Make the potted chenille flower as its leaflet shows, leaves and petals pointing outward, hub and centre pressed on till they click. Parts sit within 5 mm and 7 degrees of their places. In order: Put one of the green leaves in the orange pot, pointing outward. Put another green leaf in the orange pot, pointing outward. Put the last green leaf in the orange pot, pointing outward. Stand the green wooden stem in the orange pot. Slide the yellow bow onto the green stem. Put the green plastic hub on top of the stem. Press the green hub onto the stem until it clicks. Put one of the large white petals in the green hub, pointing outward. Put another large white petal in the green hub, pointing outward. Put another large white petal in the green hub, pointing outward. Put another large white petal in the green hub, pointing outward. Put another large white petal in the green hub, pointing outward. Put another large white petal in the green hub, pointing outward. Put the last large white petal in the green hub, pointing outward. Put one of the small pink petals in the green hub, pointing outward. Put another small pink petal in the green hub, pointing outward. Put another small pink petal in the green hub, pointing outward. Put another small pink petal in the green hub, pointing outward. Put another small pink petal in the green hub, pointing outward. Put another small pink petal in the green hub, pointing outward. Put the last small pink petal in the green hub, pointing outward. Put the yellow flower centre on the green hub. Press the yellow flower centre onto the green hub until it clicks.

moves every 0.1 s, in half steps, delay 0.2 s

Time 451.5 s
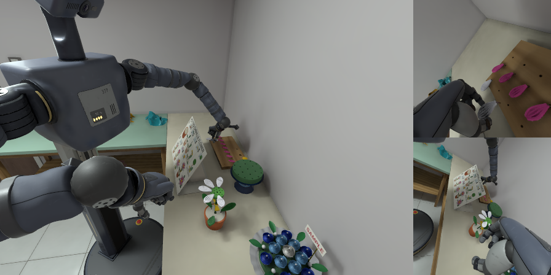C532 R472599324500600500539500592017t515524624i516569625m506543574r490540566l479539560e393554267 L523676525476597497518501402013t515473624i515433625m506457571r490459563l479461557e484571508

L542446417498536498500
L542448419498542500500
L542450419498548500500e515476488
L540454421500552500500e517476486
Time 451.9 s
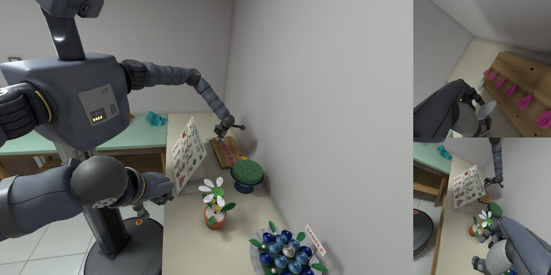C532 R472599324500600500539500592017t515524624i516569625m506543574r490540566l479539560e393554267 L532662505477597501492500400012t515472624i515433626m506457570r490459562l479461556e486565508

L534460422500556500500
L526466423498558502500
L520470426498560502500
L514474426500562502500
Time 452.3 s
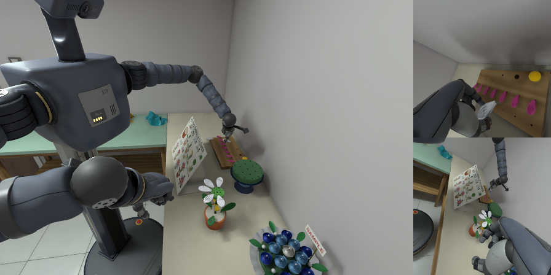C532 R472599324500600501539500592017t515524624i516569625m506543574r490540566l479539560e393554267 L541653488479597510453499412012t515472624i515433626m506457570r490459562l479461556e489560505

L511478429500562502500
L507480429500562502500e506484495
L503484431500562504500
L501486432502562504500
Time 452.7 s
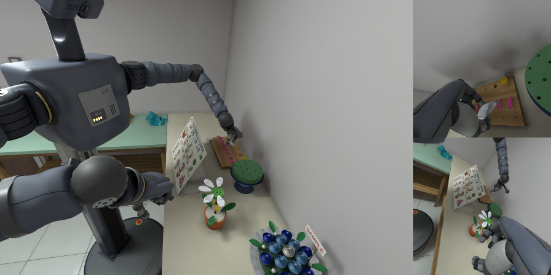C532 R472599324500600500539500592017t515524624i516569625m506543574r490540566l479539560e393554267 L544647472484597519418498442012t515472624i515433626m506457570r490459562l479461556e490558504

L497490434502562504500
L495492434502562502500
L493492434502562502500
L491492435504562502500e505490493
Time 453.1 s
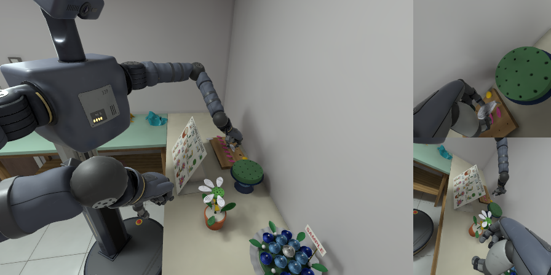C532 R472599324500600501539500592017t515524624i516569625m506543574r490540566l479539560e393554267 L544645459491596527402496480012t515472624i515433626m506457570r490459562l479461556e491556503

L489492435502562502500e505488493
L489492433502562502500e505490493
L489492433502562500500e507490491
L489488429500562500500
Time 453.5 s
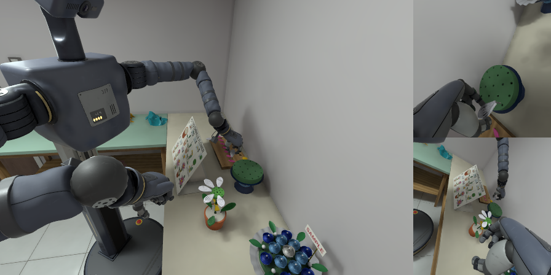C532 R472599324500600501539500592017t515524624i516569625m506543574r490540566l479539560e393554267 L543643443505595531406494533012t515472624i515433626m506457570r490459562l479461556e492554502

L488486427498560502500
L488484423496558504500
L487480417495556507500e516492476
L487474411493554509500
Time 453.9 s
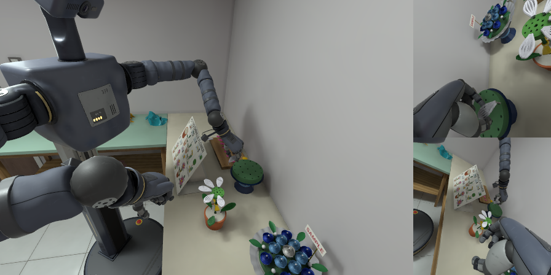C532 R471599324500600501539500592017t515524624i516569625m506543574r490540566l479539560e393554267 L541640429517595527427494568012t515472624i515433626m506457570r490459562l479461556e494552499

L486470407491546513500
L488466405490534517500e527480447
L486464403490532517500e525488445
L482468405489540513500
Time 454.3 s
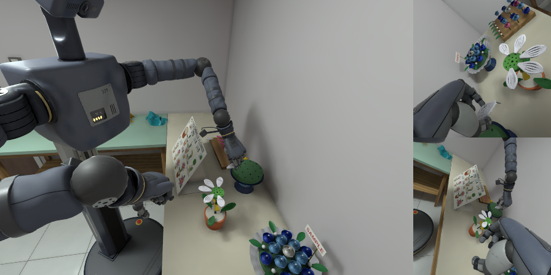C532 R472599324500600500539500592017t515524624i516569625m506543574r490540566l479539560e393554267 L538634407518598514462494592012t515472624i515434626m506457570r490459562l479461556e499548491

L481476413492548505500
L480488426493556495500
L482496442493560487500
L485502453492560483500i501504499
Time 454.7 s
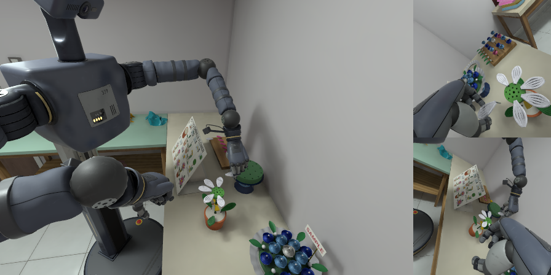C532 R472599324500600500539500592017t515524624i516569625m506543574r490540566l479539560e393554267 L534628386514599503493498600012t515472624i515434626m506457570r490459562l479461556e504547479

L488506463490558479500
L489508469488556479500e501546486
L492518481490544483500e499538490
L497534490493524491500e499532490
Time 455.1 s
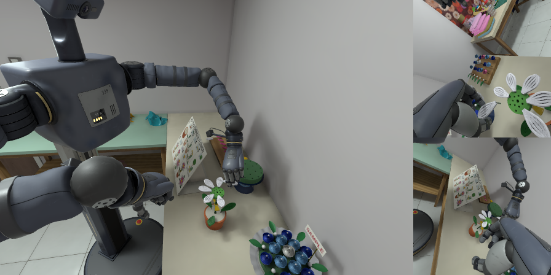C532 R472599324500600501539500592017t515524624i516569625m506543574r490540566l479539560e393554267 L532629376525596488537502593011t515472624i515434625m506457570r490459562l479461556e505556473

L498534498e498526496
L500514500
hold
L500500500
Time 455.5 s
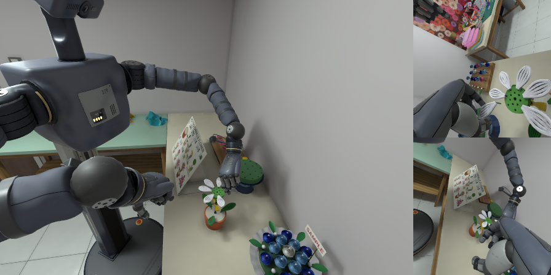C532 R472599324500600501539500592017t515524624i516569625m506543574r490540566l479539560e393554267 L531634373528594480551503586011t515472624i516435625m506457570r490459562l479461556e505563472

hold
L500506500498500502500
L502518502494496505500
L502524504492494505500
L502518504
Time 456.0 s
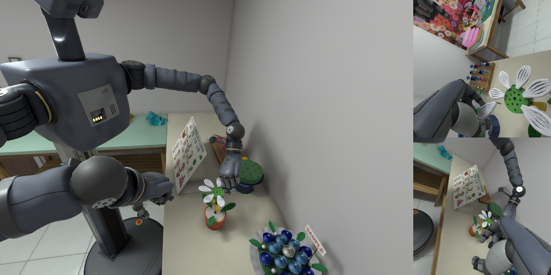C532 R471599324500600501539499592017t515524624i516569625m506543574r490540566l479539560e393554267 L531635373527594479551504586011t515472624i516435625m506457570r490459562l479461556e505564472

L500514502498500500500
L498512500
L498510498
L500508498
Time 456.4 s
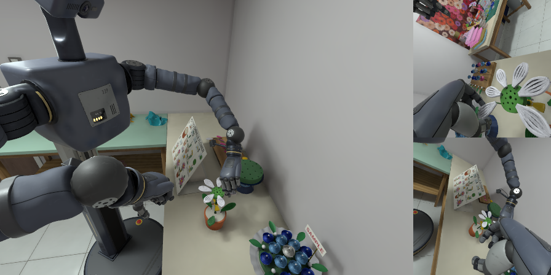C532 R472599324500600500539500592017t515524624i516569625m506543574r490540566l479539560e393554267 L532639374526594477548508587011t515472624i516435625m506457570r490459562l479461556e504569473

L500510500
L500510502
L500508502
hold
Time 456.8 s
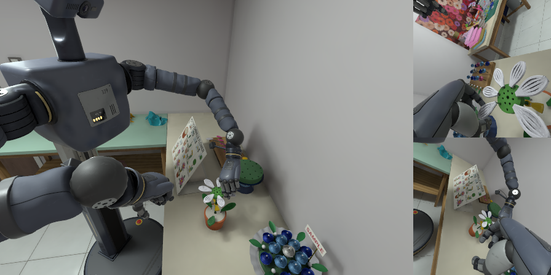C532 R472599324500600501539499592017t515524624i516569625m506543574r490540566l479539560e393554267 L531641373526594477549508587011t515472624i516435625m506457570r490459562l479461556e504570472

hold
hold
L500504500
L500506500
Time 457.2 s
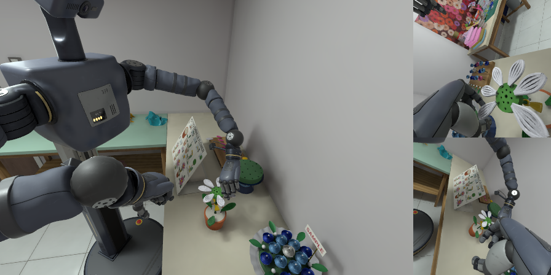C532 R472599324500600501539500592017t515524624i516569625m506543574r490540566l479539560e393554267 L531642374526594477549508587011t515472624i516435625m506457570r490459562l479461556e504571472

L500506500t501497500i500502500
hold
hold
hold
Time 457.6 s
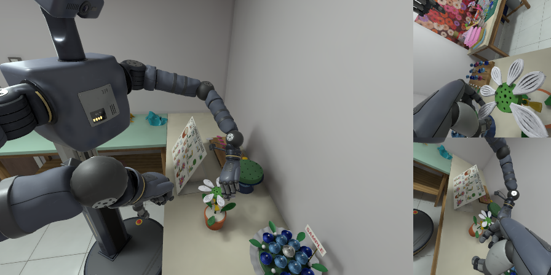C532 R472599324500600501539500592017t515524624i516569625m506543574r490540566l479539560e393554267 L532643374526594477549508587011t515472624i516435625m506457570r490459562l479461556e503571472

hold
Lt500499500i500501500
Lt500501500i500499500
Lt500502500i500498500
Lt500503500i500497500
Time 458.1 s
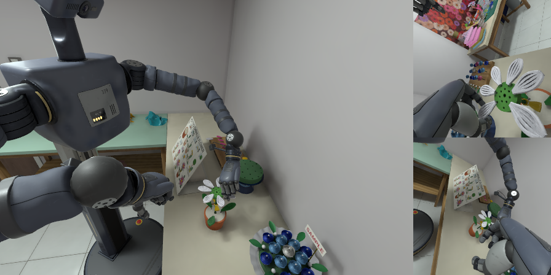C532 R472599324500600501539500592017t515524624i516569625m506543574r490540566l479539560e393554267 L531643374526594477549508587011t516472624i515434626m506457570r490459562l479461556e503572472

Lt500504500i500496500
Lt500504500i500496500m500500502r500500501l500500501
Lr500500502l500500502
Lm500500502
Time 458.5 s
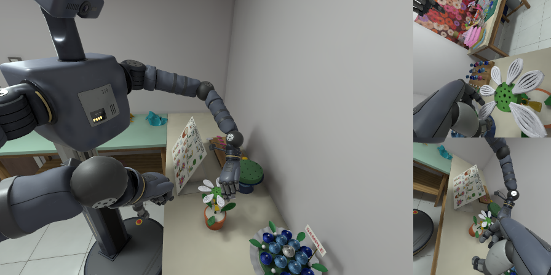C532 R472599324500600501539500592017t515524624i516569625m506543574r490540566l479539560e393554267 L531643374526594477549508587016t516475625i515431626m506457570r490459562l479461556e503572472

Lm500500502r500500502l500500502
L500498500i500501500m500500502
L498488502r500501501
L494474505t499501500r500501501
L497470510502498500500e505468510
